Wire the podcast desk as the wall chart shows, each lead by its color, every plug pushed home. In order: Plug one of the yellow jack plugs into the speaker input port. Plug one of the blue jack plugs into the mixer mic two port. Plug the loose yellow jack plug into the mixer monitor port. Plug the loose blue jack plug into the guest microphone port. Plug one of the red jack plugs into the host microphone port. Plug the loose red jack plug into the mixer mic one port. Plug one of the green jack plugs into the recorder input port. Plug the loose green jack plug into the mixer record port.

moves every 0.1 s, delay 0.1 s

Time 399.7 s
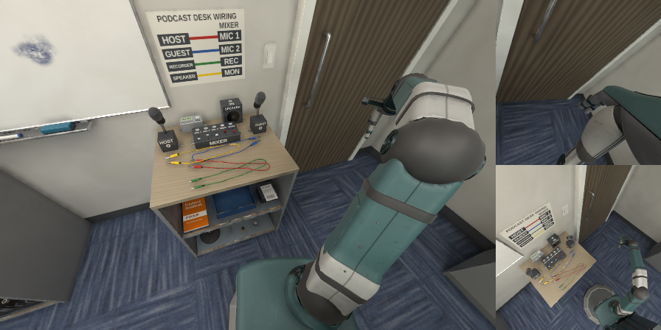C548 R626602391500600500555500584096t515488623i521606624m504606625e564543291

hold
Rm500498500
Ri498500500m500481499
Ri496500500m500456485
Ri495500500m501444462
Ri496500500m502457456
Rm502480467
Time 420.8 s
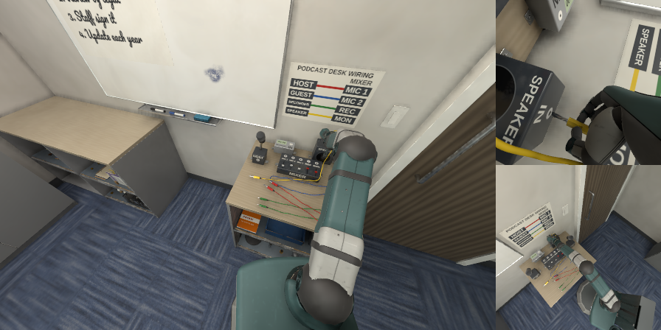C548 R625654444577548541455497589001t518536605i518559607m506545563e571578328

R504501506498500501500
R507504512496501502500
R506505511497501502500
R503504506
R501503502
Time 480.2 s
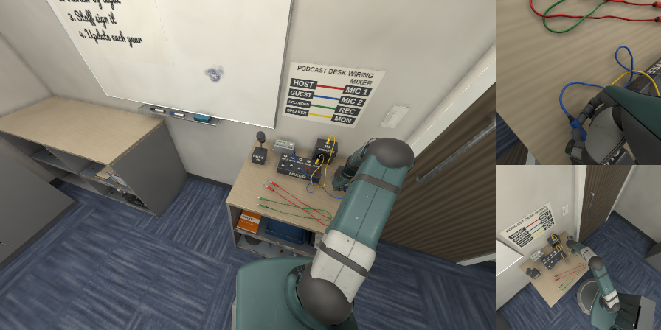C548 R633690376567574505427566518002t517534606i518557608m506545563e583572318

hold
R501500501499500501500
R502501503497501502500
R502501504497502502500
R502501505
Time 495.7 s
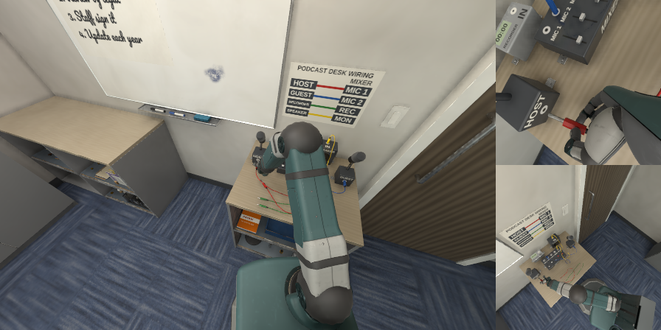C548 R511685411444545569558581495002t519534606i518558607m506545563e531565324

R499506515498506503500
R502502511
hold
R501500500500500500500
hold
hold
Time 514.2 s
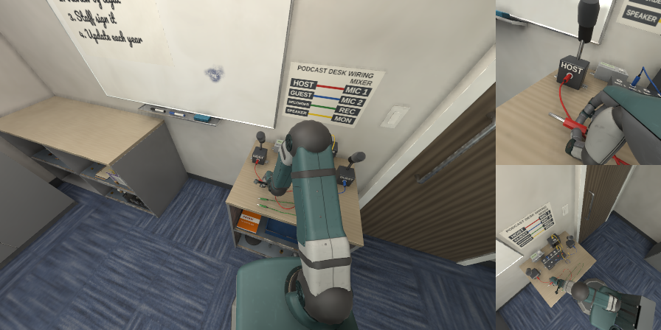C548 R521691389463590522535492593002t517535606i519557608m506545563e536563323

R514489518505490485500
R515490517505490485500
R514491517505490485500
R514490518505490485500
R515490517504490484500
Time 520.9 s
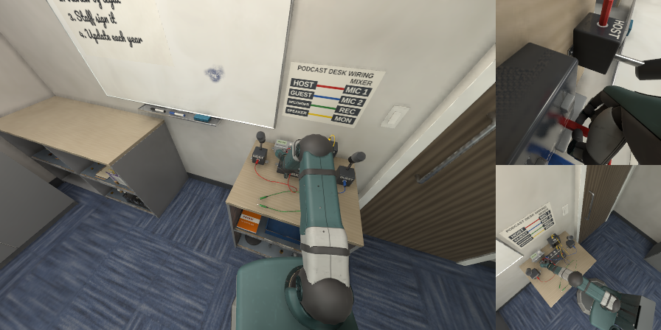C548 R562683438562545564428501569002t515535606i518558609m506545563e548583336

Rt500492500i499509499m500499503
Rt501491500i499509498m500499507
Rt502496500i499506499m500498507
Rt502500500i500501500m500499507
R498498497t501502500m500500505
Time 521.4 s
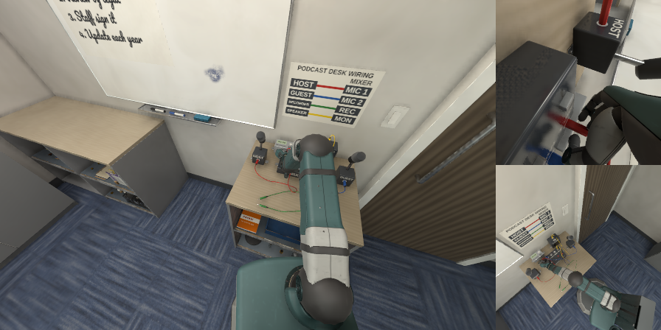C548 R562683438562545564428501569015t516526606i517567608m506543570e548583336

R493493492500499500500
R489489488500498500500
R489488488500498500500
R492492491m500500501
R496496496
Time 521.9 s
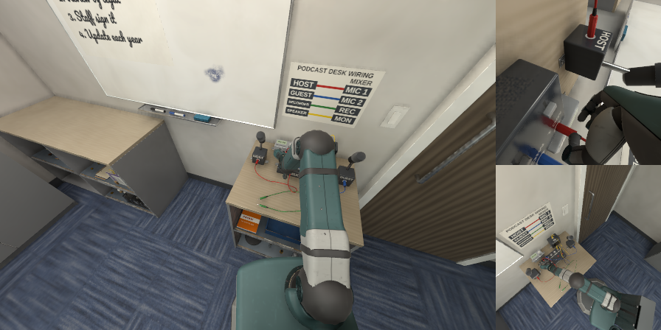C548 R558678434560545566426501567013t517527606i517566608m506543574e547578333

hold
hold
hold
R500495500e500495500
R500487500e500487500
R500479500e500480500
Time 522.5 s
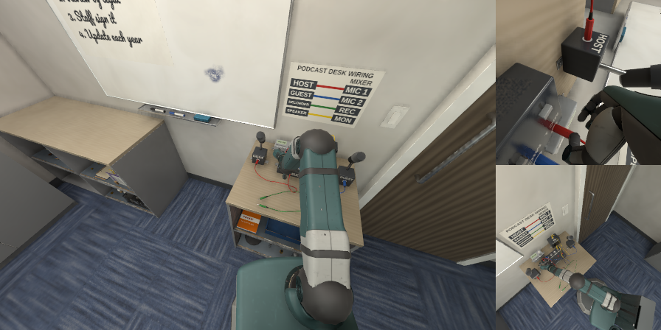C548 R557678433560545566426501567012t517527606i518566608m506543574e546576332

R500476500e500477499
R500477500e500478499
R500481500e500481500
R500488500e500487502
hold
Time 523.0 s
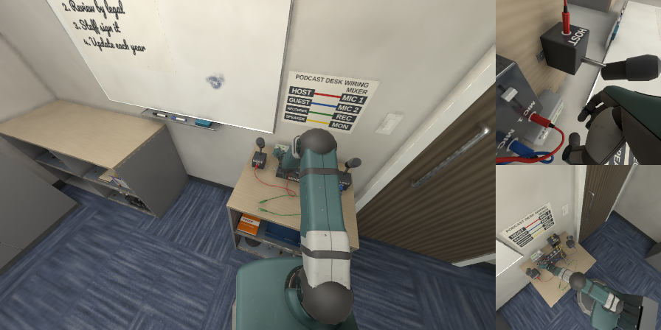C548 R557677433560545566426501567012t517527606i518566608m506543574e546576332

hold
hold
hold
hold
R499501495499501503500
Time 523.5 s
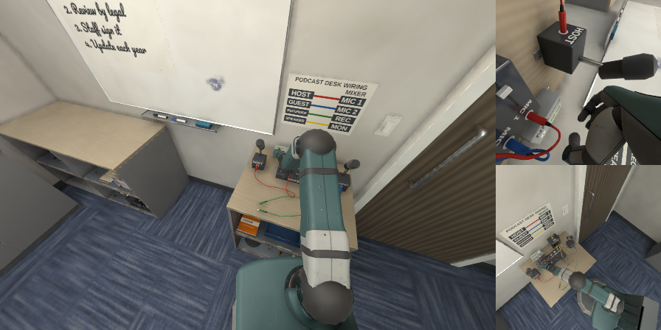C548 R557678433560545566426501567012t517527606i518566608m506543574e546576332

R497502489499503507500
R495503483498504511500
R494504479497506514500
R494505477496507516500
R494505476496507517500
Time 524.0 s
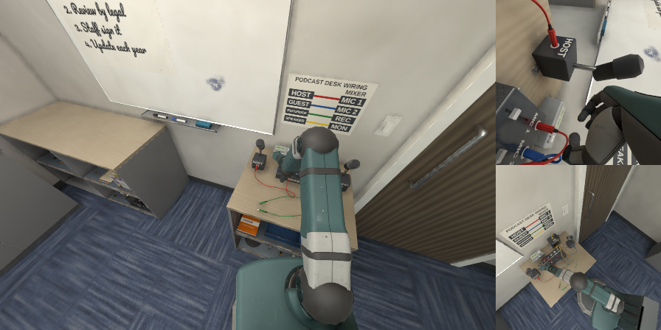C548 R554680425555558560432490573013t517527606i518566608m506543574e546573330

R494505476497508516500
R494506475497508516500
R494506476496508516500
R494505476496508516500
R494505476496509516500
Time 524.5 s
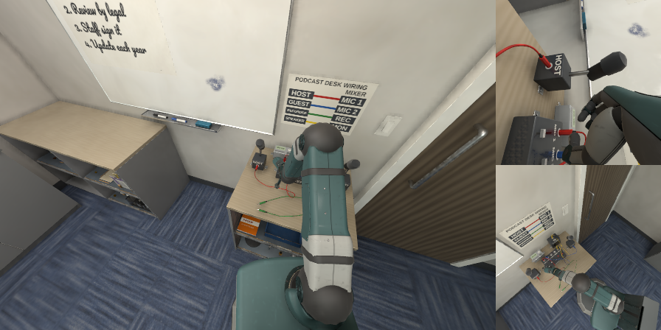C548 R550684411542577548449477582013t517527606i518566608m506543574e545568327

R494506476496509516500
R494507475496509516500
R494506476497509515500
R494506476496509515500
R494506475496510515500
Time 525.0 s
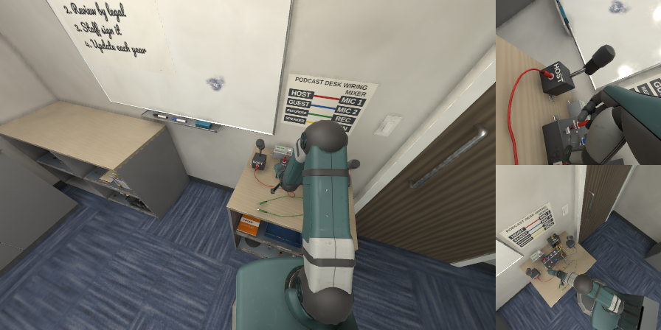C548 R546687397524590537471470591013t517527606i518566608m506543574e545564324

R494506475496510515500
R494507476496510515500
R494507475496510515500
R494507475496510514500
R494507475496510514500
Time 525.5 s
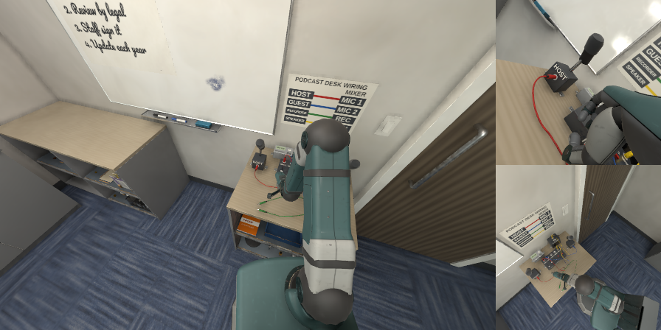C548 R542691383504596527498473596013t517527606i518566608m506543574e544562322

R494507475496511514500
R494507475496511514500
R494507475496511514500
R494508474496512514500
R494508474496512514500
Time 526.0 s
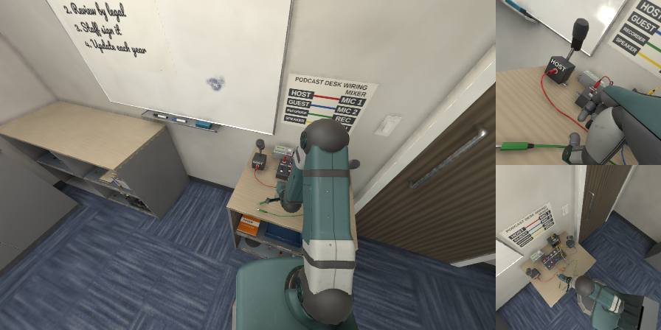C548 R538695369483596522524483596013t517527606i518566608m506543574e544562322

R494508475496511513500
R494507477496510512500
R496505482497508509500
R497504487498506506500
R498502493499503503500
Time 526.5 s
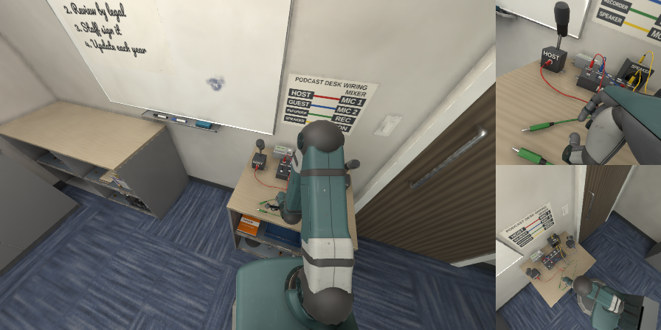C548 R535698357467592521544496590013t517527606i518566608m506543574e543564324

R499501498499501501500
R500500500
hold
R499500500i500499500
R492505499500498500500t501504499i501496498m500500499
R483510497500495500500t501501500i500499499m499500500
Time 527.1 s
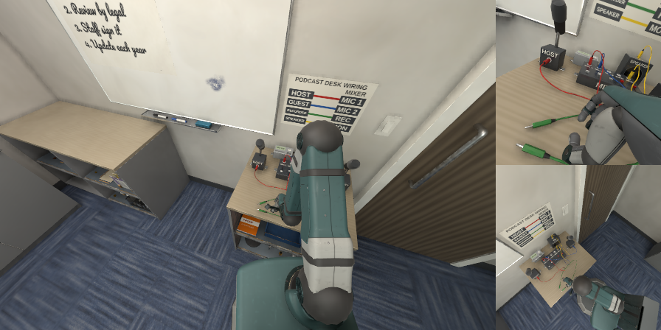C548 R534699356465592520545498589012t517527606i518566608m506543574e543565324

R474515495500493500500t501505498i501495498m500500498
R470519494501492501500t500499501i500501501m500500501
R476522495501493501500t500503499i500496499m500500499
R485522498500496500500t500499501i499501501m500500501
R494518499
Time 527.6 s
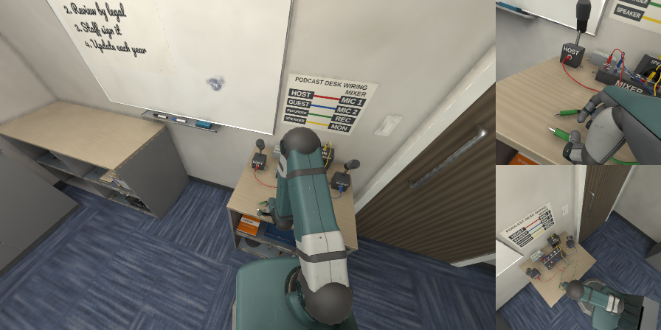C548 R523708354463591517534497594008t518530606i518563607m506543574e534575331

R498512499
R499506500
R500502500500500500500
hold
hold
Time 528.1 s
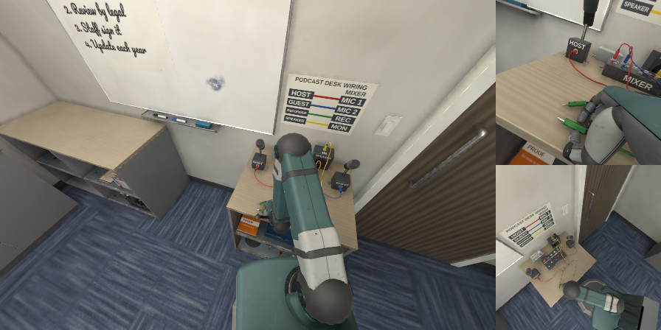C548 R521713353462591516533498594008t518530606i518564608m506543574e532581334

Rt500504500i501495500
R500501500
hold
Rt499503500i500495500
Ri500495500
Rt499498501i500495500
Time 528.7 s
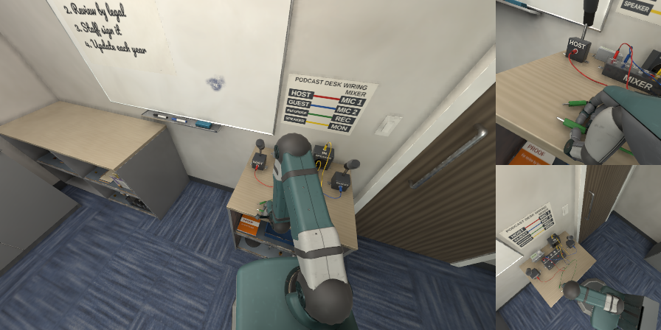C548 R521713353462591516533498594001t518534606i518558608m506543574e532581334

Rt500500499i501498498
Rt501507496i502493495m500500497
Rt501513493i502489492
Rt501514493i502488493m500500497
Rt501511495i500490495m500500497
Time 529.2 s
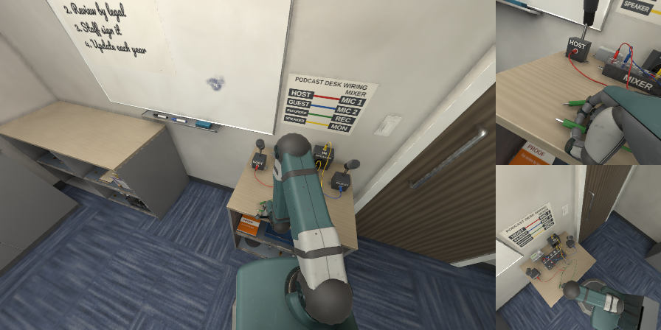C548 R521713353462591516533498594000t518535605i523556607m506543572e532581334

Rt502512494i498489494m500500497
Rt502513493m500500497
R500500500t503514492i502487492m500500497
Rt502511495i502491495m500500497
Rt501509496i501492496m500500497
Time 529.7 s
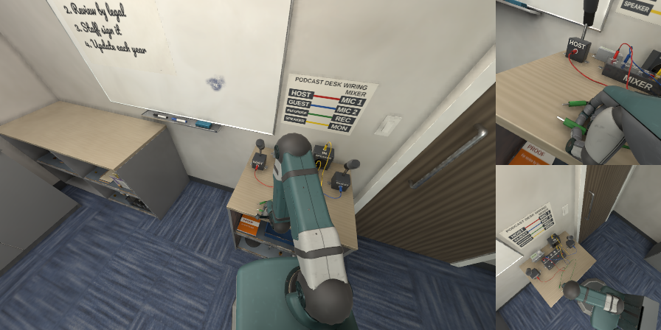C548 R521713353462591516533498594000t518536605i519555607m506543567e532581334

Rt501506498i501495498m500500497
Rt501506497
Rm500501498
R500495500
R500485501
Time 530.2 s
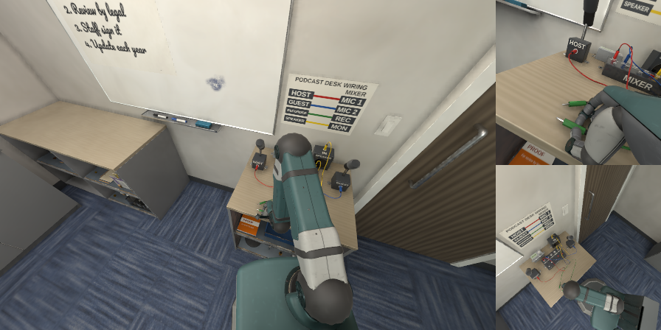C548 R521713353462591516533498594000t518535606i519555608m506544563e532581334

R503476508501499498500
R508472518502497495500
R513473530502495491500
R518477540503494489500
R520480544503493487500
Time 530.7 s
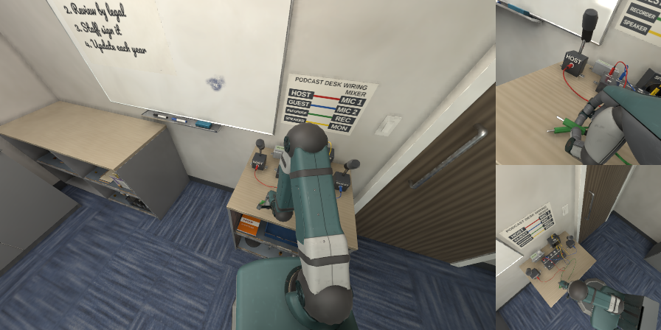C548 R525700363470594516527492596000t519535606i519555608m506544563e536568326

R521481546503492486500
R521481545503492486500t501508496i501493496m500501500
R522480545503492486500t501509495i501491495
R522481545503492486500t501511494i502490494
R521481546503491486500t501512493i502489493
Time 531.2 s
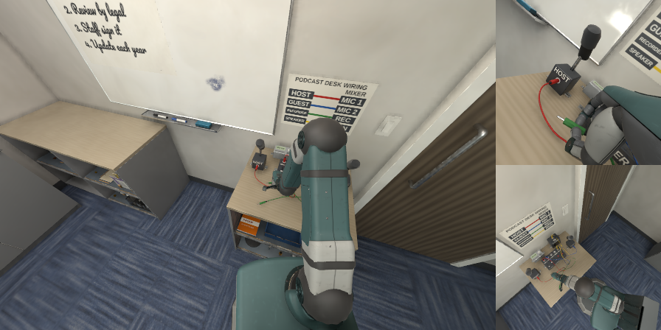C548 R537690388492598519509482598000t519535606i519555608m506545563e542561321

R521481546502491486500t502514492i503488492
R521482545502491486500i500487491
R521482545502491485500t502516491i500486491
R521483545502490485500t502515492i503486492
R521485545502490485500
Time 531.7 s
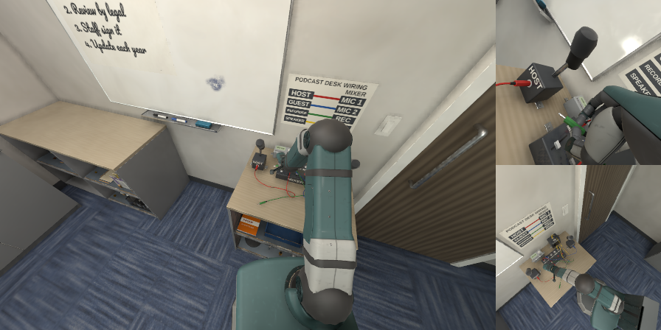C548 R549680413515596523486479597000t519536605i519555607m506545563e546563323

R521486545502490485500
R521488543502490485500
R520490542502490484500
R519492541502490484500
R519495539501490484500
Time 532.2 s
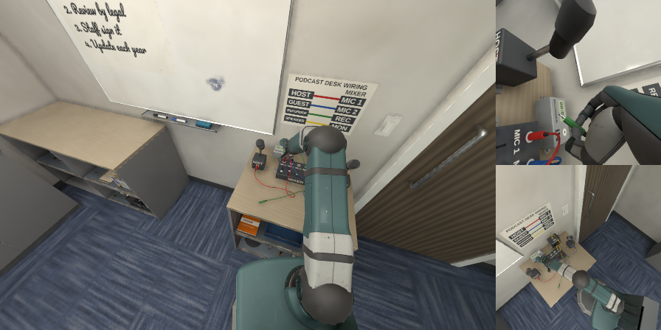C548 R561673437537588530463484591000t519536606i519555608m506545563e549571329

R519500537501490484500
R517505535502490484500
R516508533502490485500
R516510531501491485500
R513513526501492487500
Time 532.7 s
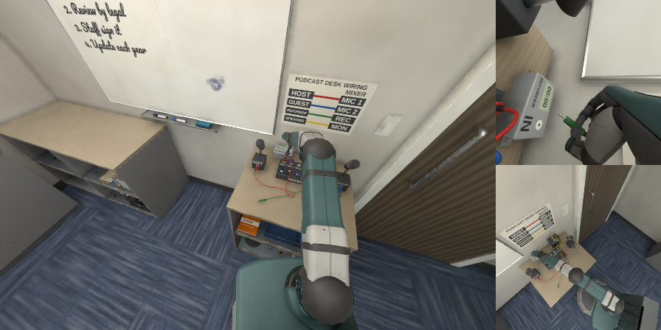C548 R571675457554574540444497583000t519536606i519555608m506545563e552588337

R508516517501495491500
R504513509501497495500
R501506503t501514492i503487492
Rt501509495i502491495m500500499
Rt500507497i501494497
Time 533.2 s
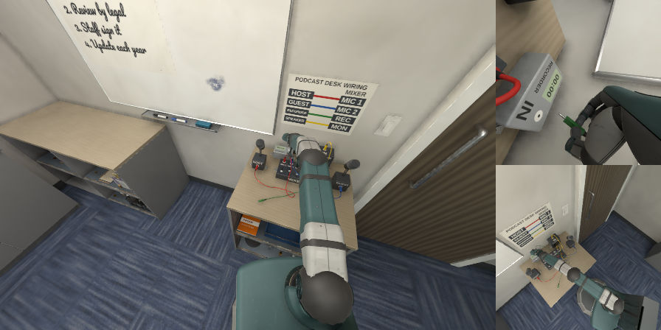C548 R574680464560567544438504578000t519536606i519555608m506545563e553602341

hold
hold
hold
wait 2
R501501500502499498500
R500502499504498496500
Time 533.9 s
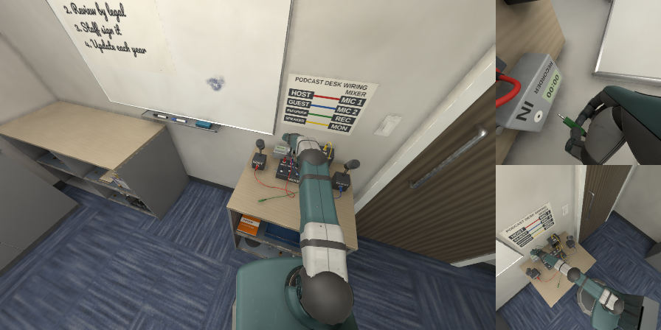C548 R574680464560567544438503578000t519536606i519555608m506545562e553602341

R500504497506496493500
R500505496507495490500
R500506496509495489500
R500507496509495488500
R500507496509495488500
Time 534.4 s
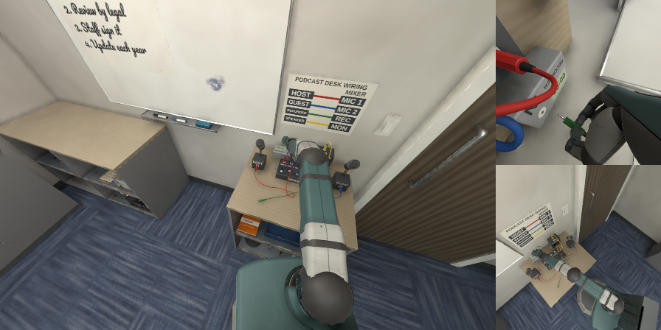C548 R575682463564552556433503574000t519536606i519555608m506545562e553601341

R500507496508496489500
R500510497506498493500
R500512499504499496500
R500508500
R500503500
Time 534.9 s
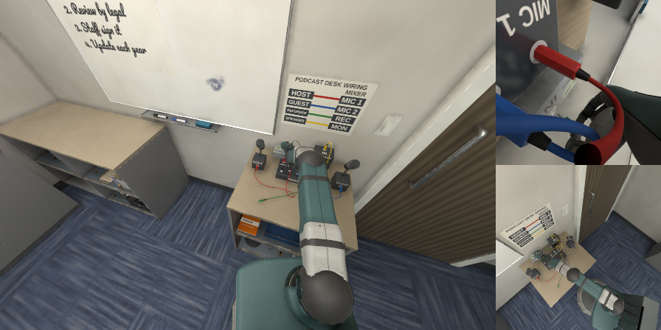C548 R575686462567534566429505570000t519536606i519555608m506545562e553605342

hold
hold
R501502504
R501504507
R501504507
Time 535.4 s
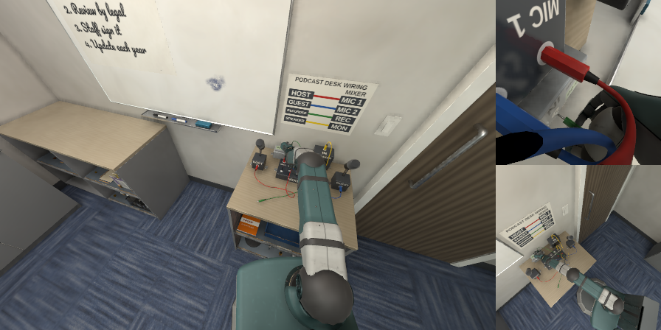C548 R575687463567533566429505570000t519536606i519555608m506545562e553607342

R500503505
R500502504
R500502503
R499502500498500501500
R498501498497501503500
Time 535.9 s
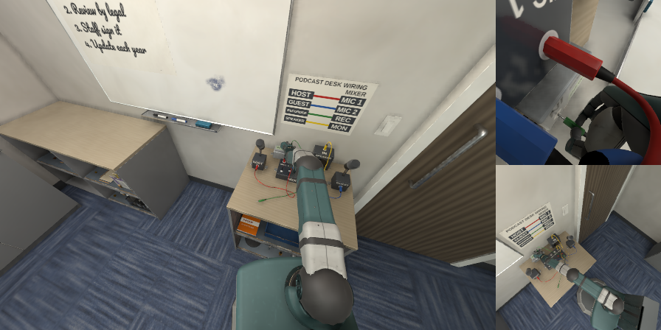C548 R575688465567533566429505570000t518536606i519555608m506545562e553611343

R498500497497501504500
R498500497497501503500
R499501498497500502500
R499502498498500502500
hold
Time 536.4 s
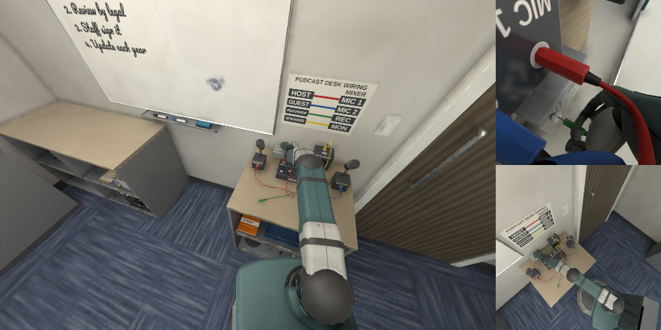C548 R574689464566540563430506571000t518536606i519555608m506545562e553609343

Ri502492495m500500501
Rt502510495i502491494
Rt502511494i503489493
Rt502513493i502488492
R500502500500500500500t502516490i503484489
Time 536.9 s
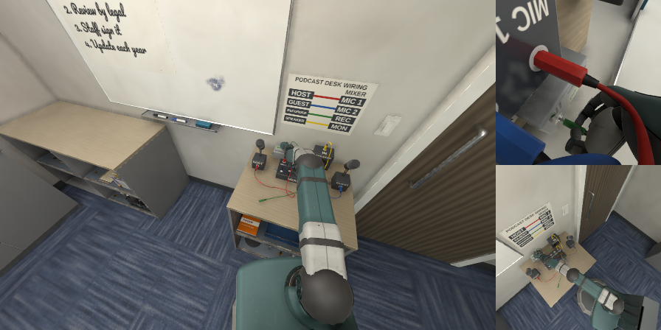C548 R574689464566541562430505571000t518536606i518555608m506545563e553609343

R500505500t503524483i505478482
R501508500499500501500i505477481
R501510500t503525482i505476480
R500513499t504525482
R500515499499500500500
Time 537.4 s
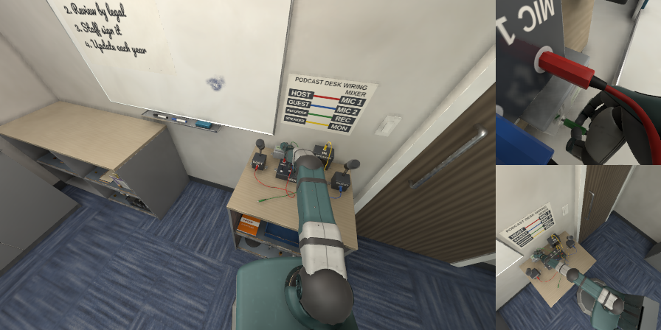C548 R574691464566542562430505571000t518537606i519556608m506545563e553611343

R500517498
R500514499
R500514499
hold
hold
